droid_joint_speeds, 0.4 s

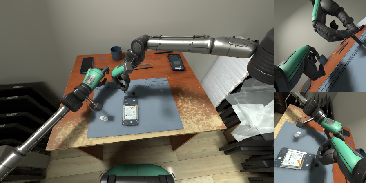R joints 98 20 -102 85 103 -52 -13, 481 64 843, -15 -13 -98, 25 95 -17, 0, tips 17 37 124, 21 50 122, 4 48 119, -9 33 67, -19 34 62. L joints 10 39 -23 106 -14 -4 41, 578 161 825, 73 -24 -63, -54 37 -76, 10, tips 17 -29 107, 18 -65 108, 7 -44 74, -10 -41 65, -21 -40 59. Torso joints 217. Base. Head 0 44. Camera 148 0 1258, 60 0 -80, 0 -100 0

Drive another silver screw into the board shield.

[0.13, 0.05, -0.16, 0.23, -0.39, 0.20, 0.99, 1.00, 0.000, 0.000, 0.000, 0.000, 0.000, 0.000, 0.000, 0.000, 0.000, 0.000, 0.000, 0.000, 0.000, 0.000, 0.000, 0.00, 0.00, 0.00, 0.00, 0.00, 0.00, 0.00, 0.89, 0.000, 0.000, 0.000, 0.000, 0.000, 0.000, 0.000, 0.000, 0.000, 0.000, 0.000, 0.000, 0.000, 0.000, 0.000, 0.001, 0.000, 0.000, 0.000, 0.00, 0.00]
